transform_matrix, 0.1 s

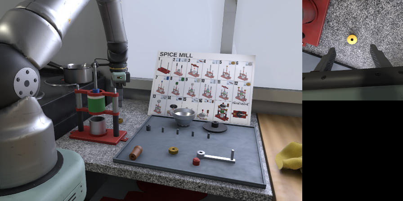R 632 58 93, -1 1 -100, 87 49 0, 73. Camera -289 -352 414, 91 27 -30, 29 -96 1
matrix: -0.489 0.872 -0.008 0.632 0.872 0.489 0.007 0.058 0.011 -0.004 -1.000 0.093; gripper: 0.073

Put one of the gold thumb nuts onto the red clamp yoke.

matrix: -0.494 0.870 -0.002 0.632 0.870 0.494 0.005 0.058 0.006 0.001 -1.000 0.063
